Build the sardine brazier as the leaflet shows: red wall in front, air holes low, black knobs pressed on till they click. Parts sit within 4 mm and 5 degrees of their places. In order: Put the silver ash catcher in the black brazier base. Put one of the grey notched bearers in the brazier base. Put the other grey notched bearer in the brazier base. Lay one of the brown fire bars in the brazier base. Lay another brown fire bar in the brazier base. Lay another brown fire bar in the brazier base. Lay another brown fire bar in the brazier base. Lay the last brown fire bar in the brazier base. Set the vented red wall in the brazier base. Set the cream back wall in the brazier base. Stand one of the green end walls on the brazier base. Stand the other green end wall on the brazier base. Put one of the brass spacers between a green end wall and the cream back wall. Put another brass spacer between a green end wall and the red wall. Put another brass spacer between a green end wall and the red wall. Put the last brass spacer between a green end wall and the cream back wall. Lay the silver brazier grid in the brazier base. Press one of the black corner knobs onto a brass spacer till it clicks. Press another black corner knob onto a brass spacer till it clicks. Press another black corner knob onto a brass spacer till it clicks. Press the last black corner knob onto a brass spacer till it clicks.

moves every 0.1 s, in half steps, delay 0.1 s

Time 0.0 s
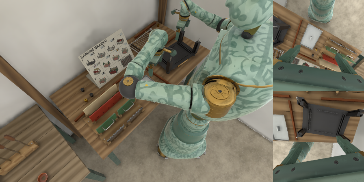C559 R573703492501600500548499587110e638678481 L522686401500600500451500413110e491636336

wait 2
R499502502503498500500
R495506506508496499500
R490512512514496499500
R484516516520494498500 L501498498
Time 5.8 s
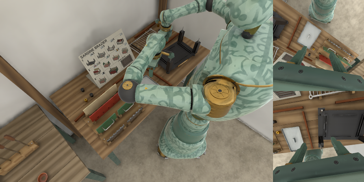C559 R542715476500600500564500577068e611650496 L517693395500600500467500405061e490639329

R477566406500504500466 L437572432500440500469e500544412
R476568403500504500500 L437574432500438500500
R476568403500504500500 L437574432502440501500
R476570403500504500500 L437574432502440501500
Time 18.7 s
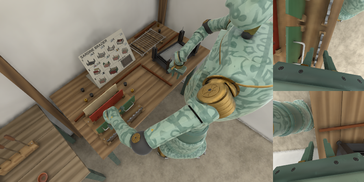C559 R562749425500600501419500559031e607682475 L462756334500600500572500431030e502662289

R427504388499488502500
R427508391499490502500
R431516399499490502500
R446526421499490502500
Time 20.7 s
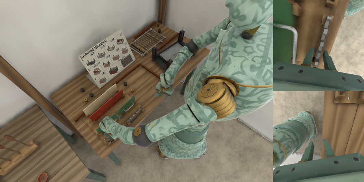C559 R540756392500600500413500549031e585689448 L455770325500600500572500431030e504671298

hold
L502498501500500500470
hold
hold
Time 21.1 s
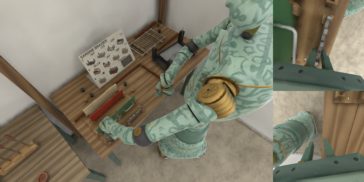C559 R540756392500600500413500549031e585689448 L455770325500600500572500431007e504671298

L500500500
L500494500
L500478500
L498456499
L500432500
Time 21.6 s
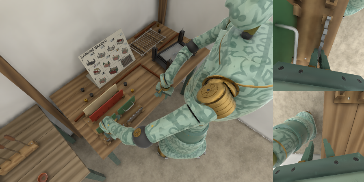C559 R540756392500600500413500549031e585689448 L455768325500600499572500431008e504670297

L502422504e486452457
L504418514
L511420527
L517414545
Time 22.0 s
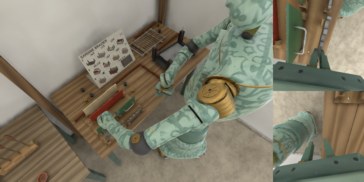C559 R540756392500600500413500549031e585689448 L455753327500600499572500431008e502661289

L521410559
L523406566
L525410570
L524414569
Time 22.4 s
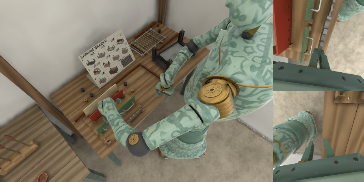C559 R540756392500600500413500549031e585689448 L460733340499600499572500431008e499652287

L523420563
L519434552
L514452537
L508476519
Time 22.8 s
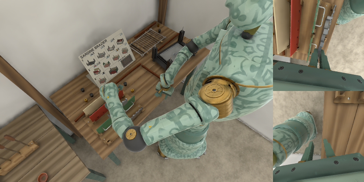C559 R540756392500600500413500549031e585689448 L463720351500600499572500431008e496648290

L505490507
hold
hold
B500500499
B501499495
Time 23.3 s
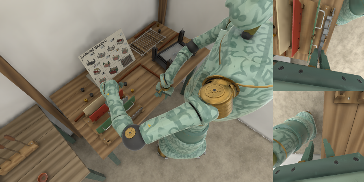C559 R540756392500600500413500549031e585689448 L464719352500600500572500431008e496648291

B502498488
B503496479
B504495470
B505493462
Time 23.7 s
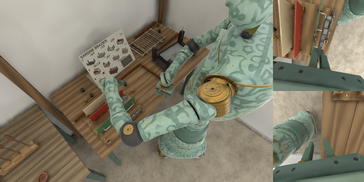C559 R541756396500600500415500552031e589689451 L463719359500600500569500428008e491648298

B507492455
B508490448
B508489442
B509488435
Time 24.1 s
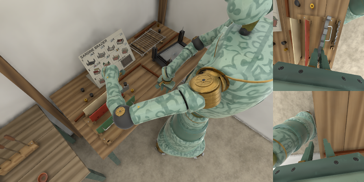C559 R544756407500600500421500562031e597689455 L462719379500600500560500420008e484648313

B510487430
B510486426
B510485422
B511485417
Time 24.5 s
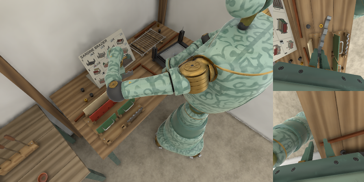C559 R554756426500600500437500578031e619689462 L468719418500600500541500409008e475648353

L503496500 B512485415
B512484414
B512483413
B512484413
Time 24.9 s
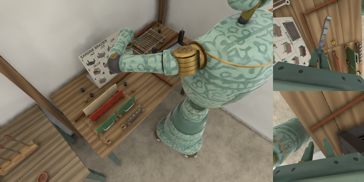C559 R568756442500600500455500590031e636689463 L482719452500600500521500402008e474648383

B512484413
B511484415
B511484418
B511486422
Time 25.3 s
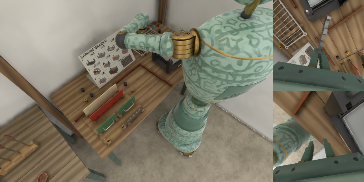C559 R587756457500600500479500598031e659689460 L506719488500600500496500400008e481648423

B511486425
B510487429
B509488434
B508489441
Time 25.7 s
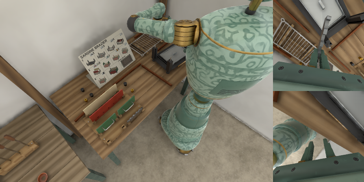C559 R607756465500600500501500600031e677689452 L535719513500600500474500403008e496648455

B507490448
R500498497 B507492454
B506493461
B505494469
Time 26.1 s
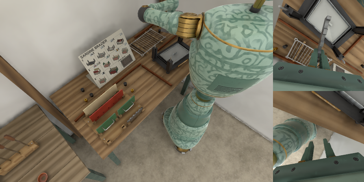C559 R621756468500600500517500599031e689689445 L558719527499600500459500409008e511648476

B503496478
B502498486
hold
hold
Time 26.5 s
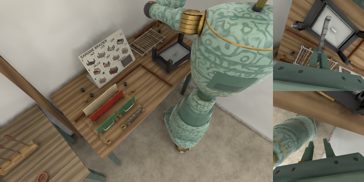C559 R628756469500600500524500597031e694689441 L569719532499600500453500412008e518648484

hold
hold
hold
L518516497500506500500
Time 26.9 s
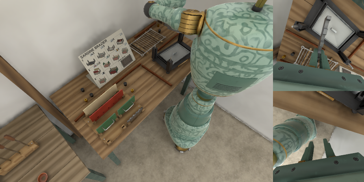C559 R628756469500600500524500597031e694689441 L569719532500600500453500412008e518648485

L535538495500514500500
L556562495500520500500
L570574493501524498500
L577584491501528498500
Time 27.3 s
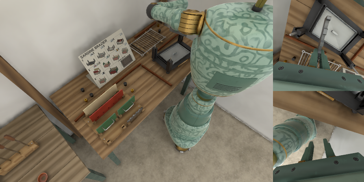C559 R628755469500600500524500597031e694689441 L575727532499600500445500416008e524653487

L577586491501530498500
L572586492501528498500
L565584494501526498500
L549574494500522500500
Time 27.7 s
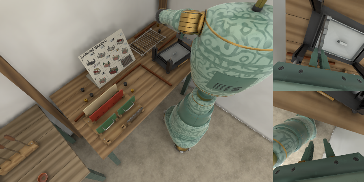C559 R628755469500600500524500597031e694689441 L591745531500600500430500429008e539664489

L531556494500518500500
L513530497
L503508500501504498500
hold
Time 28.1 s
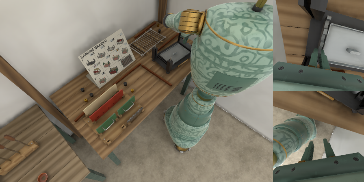C559 R628755469500600500524500597031e694689441 L598758530500600500422500438008e550671487

hold
L498498499
L494500498498500499500
L491502498
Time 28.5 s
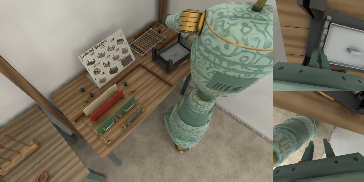C559 R628756469500600500524500597031e694689441 L598758530500600501421500438008e550671487

L490504500
L493504499
L497506500
L500508500
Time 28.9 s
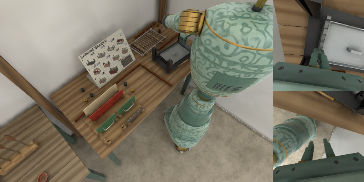C559 R628756469500600500524500597031e694689441 L596760530500600500421500438008e549671487

L501508498
L501508498
L501508498
L501510498
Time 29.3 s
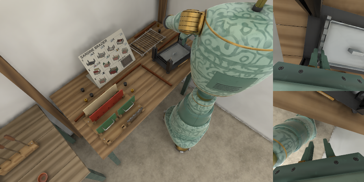C559 R628756469500600500524500597031e694689441 L596762530500600500421500438008e551672486

L498508499
hold
hold
hold
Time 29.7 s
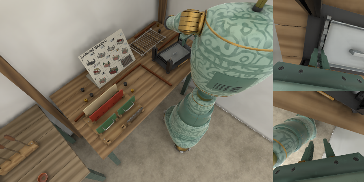C559 R628755469500600500524500597031e694689441 L596763530500600500421500438008e552673486

L500502497500500500514
hold
hold
L500500500
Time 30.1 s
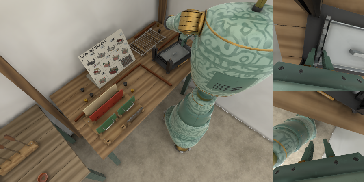C559 R628756469500600500524500597031e694689441 L596764530500600500421500438022e552673486

R500496500 L500498500
R501482498 L500486500
R501466498 L500470500
R503458500 L500454500
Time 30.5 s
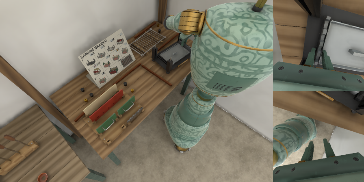C559 R628753469500600500524500597031e694689441 L596762530501600500421500438022e551673486

R503462500 L500444500500504500503
R501476498 L496444502499526502500
L493450505499550502500e480470515
L487456513500564500500
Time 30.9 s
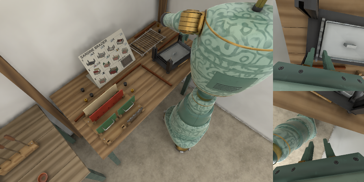C559 R629747469500600500524500597031e696687443 L595750530500600500412500453025e545667489

L483462517500566500500
L478468521499566502500
L474470525499566502500
L471474528500566500500
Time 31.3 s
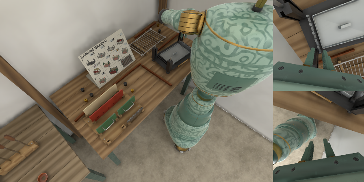C559 R629747469500600500524500597031e696687443 L591743535500600500400500499025e542663490

L472478531500566500500
L469482531500568500500
L470484533500566500500
L469486531500566500500
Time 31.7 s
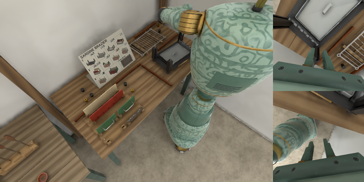C559 R629747469500600500524500597031e696687443 L585739540500600500408500540025e540661490

L469488531502566501500
L468488533502568501500
L469488531502566501500
L469488531500566500500
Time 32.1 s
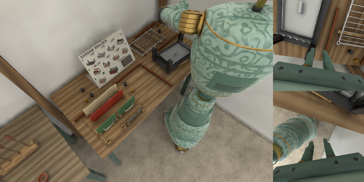C559 R629747469500600500524500597031e696687443 L579737547500600500437500577025e540660491

L468488533500566500500
L469488534500566500500
L470488533502566501500
L470488533502566501500
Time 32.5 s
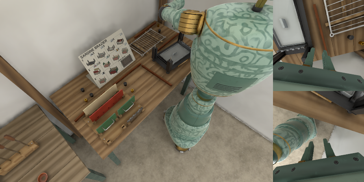C559 R629747469500600500524500597031e696687443 L572735554500600499479501598025e542659492

L471490528502562501500
L483494517501540498500
L492496506
hold
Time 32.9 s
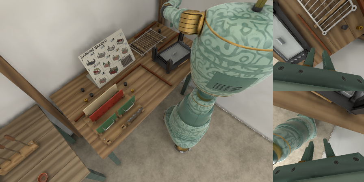C559 R629747469500600500524500597031e696687443 L567733559500600500514500599025e545658493

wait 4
R500498500
hold
hold
hold
B499501502
B495505509
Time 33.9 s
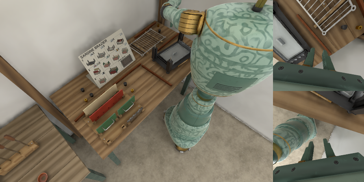C559 R629747469500600500524500597031e696687443 L567733559500600500514500599025e545658493

B490510520
B484515531
R495498496 L494498498500500500500 B479520541
L497498497 B474524548
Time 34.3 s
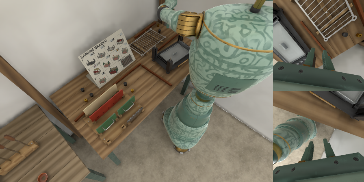C559 R619747466500600500517500598031e686687445 L552733552500600500507500600025e531658482

B471527554
B469529559
B467530562
B466531564
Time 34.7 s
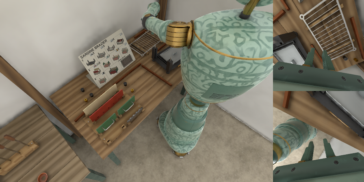C559 R598747457500600500504500600031e670687445 L520733533500600500494500600025e512658464

B467530562
B469529559
B471527554
B475523547
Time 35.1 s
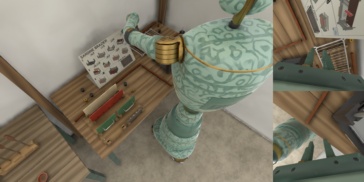C559 R574747441500600500486500599031e646687443 L483733502500600500476500597025e487658433

B480520539
B485515530
L503500503 B491509519
B496504509
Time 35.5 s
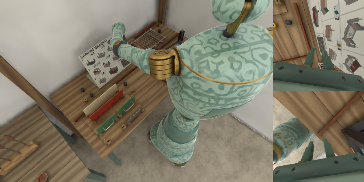C559 R559747428500600500474500597031e631687439 L462733478500600500465500594025e475658411

B498505506
B497510513
B495517524
B493524535
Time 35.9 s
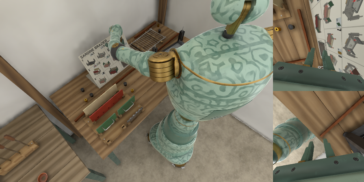C559 R556747426500600499471500596031e627687438 L458733473500600500462500593025e471658405

B491531544
B490536551
B488539556
B487541560
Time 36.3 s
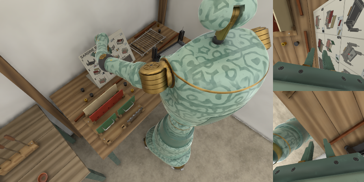C559 R535747413500600500458500591031e600687435 L431733446500600500449500586025e452658377

B486543562
B486544562
B487542561
B488539557
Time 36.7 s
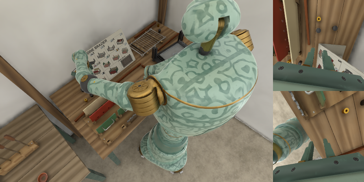C559 R515747396500600500445500583031e579687428 L407733412500600500437500577025e440658352

B489536551
B490532544
B493525536
B495518527
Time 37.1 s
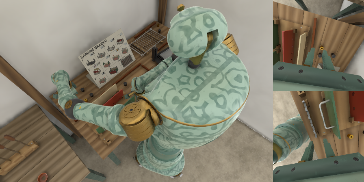C559 R498747376500600500433500574031e557687418 L388733376500600500426500567025e431658321

B497511516
hold
hold
hold
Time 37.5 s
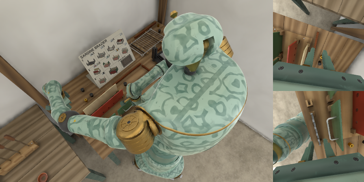C559 R492747369500600500429500570031e549687414 L383733362500600500422500563025e429658310

hold
hold
hold
hold
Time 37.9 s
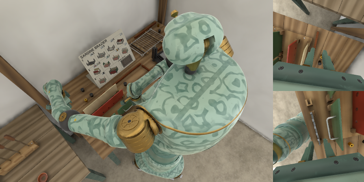C559 R493747369500600500429500570031e549687414 L384733363500600500422500563025e429658311

hold
R488530483
R475562464
R470588457502498501500
